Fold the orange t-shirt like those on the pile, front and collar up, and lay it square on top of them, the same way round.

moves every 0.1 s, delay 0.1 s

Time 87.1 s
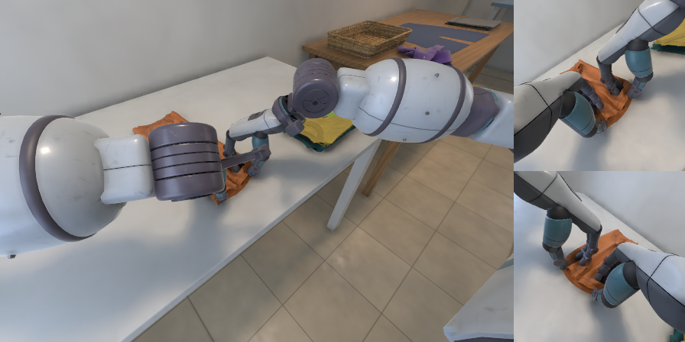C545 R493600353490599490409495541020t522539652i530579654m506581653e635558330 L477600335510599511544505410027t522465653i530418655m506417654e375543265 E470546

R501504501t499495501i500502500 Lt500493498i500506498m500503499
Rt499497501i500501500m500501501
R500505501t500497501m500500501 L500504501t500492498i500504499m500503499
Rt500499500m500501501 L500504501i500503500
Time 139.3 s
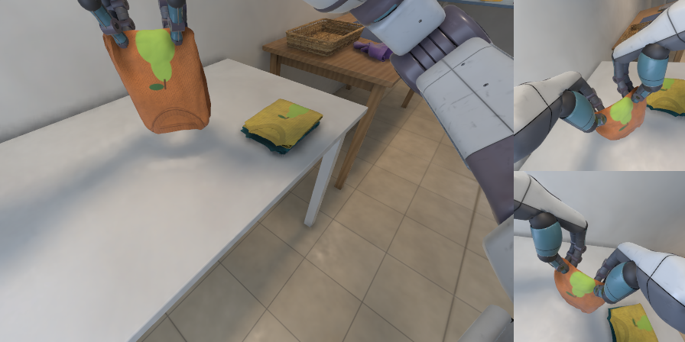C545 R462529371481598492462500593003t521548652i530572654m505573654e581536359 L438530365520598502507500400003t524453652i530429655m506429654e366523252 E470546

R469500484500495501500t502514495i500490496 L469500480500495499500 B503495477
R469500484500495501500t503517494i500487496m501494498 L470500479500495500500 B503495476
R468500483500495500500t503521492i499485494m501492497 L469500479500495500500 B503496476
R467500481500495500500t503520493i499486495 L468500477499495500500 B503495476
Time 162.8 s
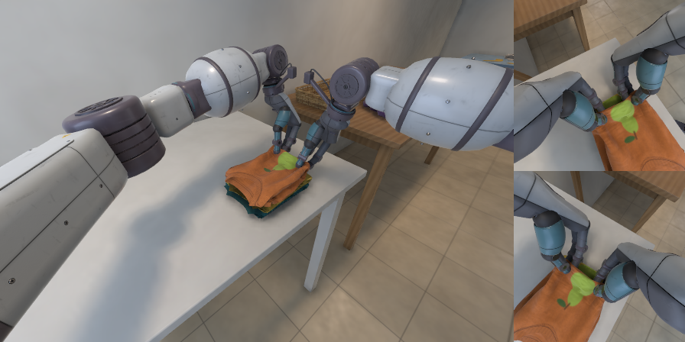C535 R534589387446581476549553569003t520547653i530570655m506571655e630539297 L518590404474581447429447453004t525454653i529429655m506430654e442544335 E506536

R501499501504500496500t501496500i500503500m500502500 L500500500503500496500t497503500i500498500m500497500e486502499
R500499501504500496500t501498500i500501500m500501500 L501500500503499496500m500498500
R501499501504500497500t501496499i500504499m500503500 L501499500503499496500t499504500i500497500m500497500
R501500501503500497500t500499500i500501500m500501500 L502499499503500496500t500501500i500499500m500499500
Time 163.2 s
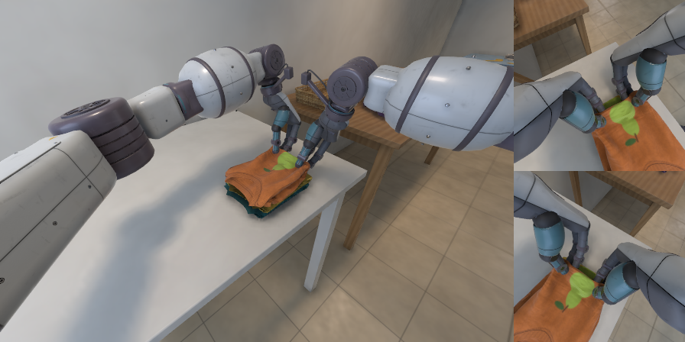C535 R534589387450584481551547572010t521542654i530573655m506573655e630538296 L518590404479584451427453451010t521457653i530427655m506427654e437545335 E506536

R501500501503500496500t500497500i500503500m500504500 L501500500504500496500t500503500i500497500m500497500
R500499501504500495500 L501500501504500495500t501500500i500499500m500499500
R500499501505500495500t500497500i500504500m500504500 L501499500504500495500t501504500i500496500m500496500
R500499501505500495500t500499500i500501500m500501500 L501498500505500495500t500501500i500499500m500499500
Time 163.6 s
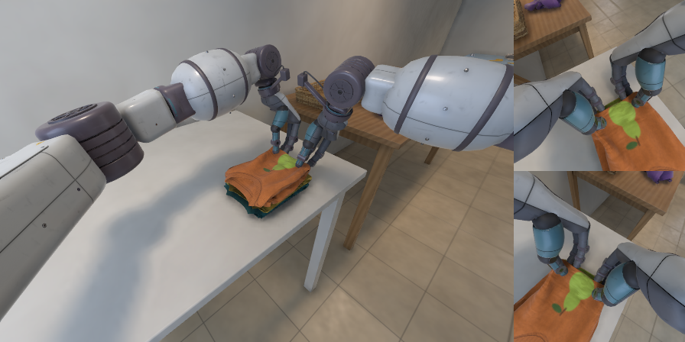C535 R535589388455588485554540574016t522540653i530576655m506576654e629537296 L519590404484588456424460448015t521460653i530424655m506424655e432547334 E506536

R501500501505500495500t500496500i500504500m500503500 L501499501505500495500t500504500i500496500m500496500
R501499501504500495500t500499500i500501500m500501500 L501499501504500495500t500501500i500499500m500499500
R502499502504500495500t500496500i500504500m500504500 L501500501504500495500t500504500i500496500m500496500
R501499502505500496500t500499500i500501500m500501500e498493501 L502499502505500495500t500501500i500499500m500499500
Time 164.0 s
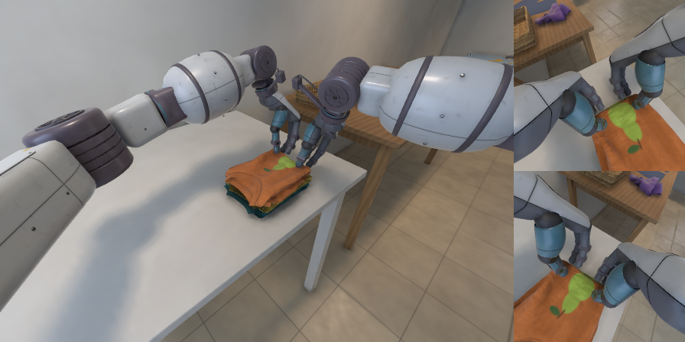C535 R535589389461592491556531576022t521537653i530579655m506579654e629535297 L520589405490592462422469446022t521463654i530421655m506421655e426549333 E506536

R501500502504500496500t500496500i500504500m500504500 L502499501504500495500t500504500i500496500m500496500
R502499502504500496500t500499500i500501500m500501500 L502498502504500496500t500501500i500499500m500499500
R503499502504500496500t500496500i500503500m500503500 L502500502503500496500t500504500i500496500m500497500
R503499503504500496500t500499500i500501500m500501500 L503499502503500496500t500501500i500499500m500499500
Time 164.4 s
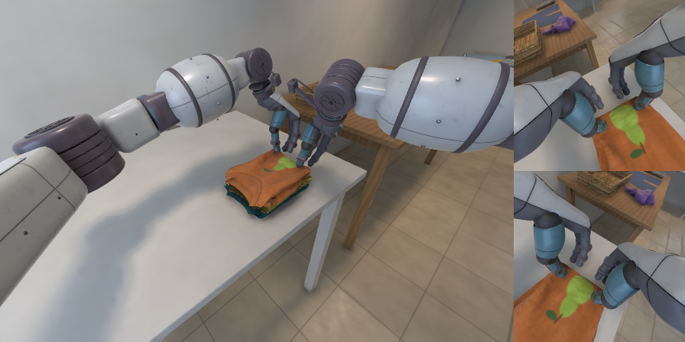C535 R536589390467594497558523578028t521534653i530582655m506583654e629533297 L521589406496595468420477444028t521466654i530418655m506418655e422551332 E506536

R503498503503500496500t500497500i500503500m500503500 L503499503503500496500t500503500i500497500m500497500e494502499
R502498503503500496500t500499500i500501500m500501500 L504497503504500496500t500501500i500499500m500499500
R502498503503500497500t500498500i500502500m500502500 L503497503504499497500t500503500i500498500m500498500
R502498503503500497500 L503497502503499497500t501501500i500499500
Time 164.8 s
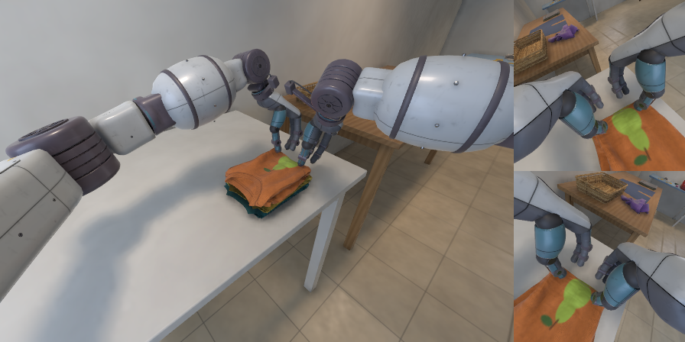C535 R538588391472596501559517579032t521532653i530585655m506585654e628532297 L522589407500596471419484444032t521468653i530416655m506416655e420552331 E506536

R503497503503500497500t500498500i500502500m500502500 L503498503503500497500t501502500i500498500m500498500
R503497503503500497500m500501500 L503498503503500497500
R503497503503500498500 L503497503502500497500t500501500
R503496503502500498500 L503496503502500498500t500501500
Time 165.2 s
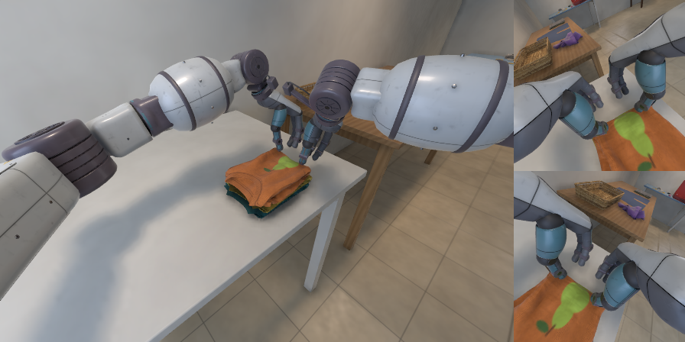C535 R539587393476597506560510580036t521530653i530587655m506587655e628531297 L524587408505597477419491442036t522470653i530413655m506413655e418553331 E506536

R503495503502500498500 L503495503502500498500
R503494503502500498500 L503494503502500498500
R503494502502500498500 L503493502502500498500
R502493501501500498500 L502492501502500498500
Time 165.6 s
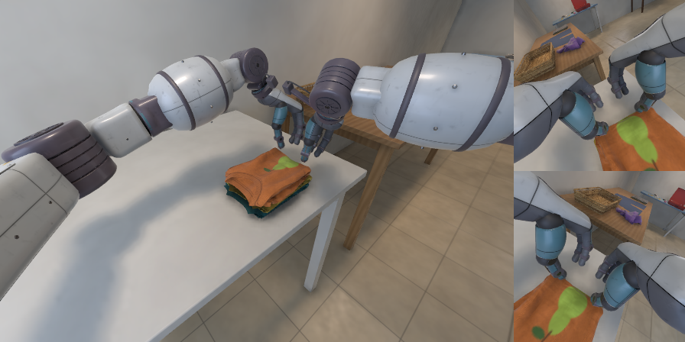C535 R541585394479597509560505580037t521530653i530587655m506587655e628530297 L525585410508598479419495442037t521471653i530413655m506413655e418553331 E506536

R501491501501500498500e499492500 L501491501
R500489501e500491499 L500490501501500499500
R500487501501500499500e500492499 L501488500
R500486500501500499500e500493499 L501486500501500499500
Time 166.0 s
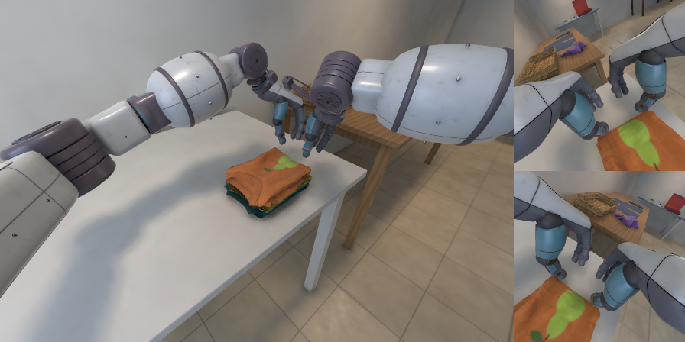C535 R541581395481598511560503580037t521530653i530587655m506587655e628527297 L526581410510598482418498442037t521471653i530413655m506413655e418553331 E506536

R500484500501500499500e500492499 L501484500
R500483500e499491499 L500483500501500499500e498491500
R500484500500500499500 L500484500e499490500
R500484501501500499500 L499484500501500499500
